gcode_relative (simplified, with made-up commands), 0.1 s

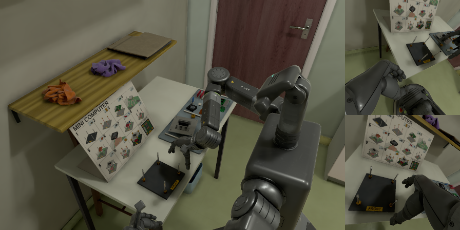R 387 -27 119, 10 13 -99, 92 -39 4, 96, tips 15 -11 123, 23 104 125, 6 98 127, -10 40 66, -22 39 60. L 332 256 95, -42 -66 -62, -90 23 37, 20, tips 15 -29 124, 21 -64 125, 4 -64 125, -12 -65 122, -27 -67 109. Base. Camera 43 653 990, 37 -67 -64, -87 -49 0

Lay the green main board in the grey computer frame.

T1 M100 (thumb) -0.3 1.8 0.0
T1 M100 (middle) -0.3 -1.5 0.1
T2 G91 G1 X0.0 Y0.0 Z0.0 A0.0 B0.0 C0.0 S19.5
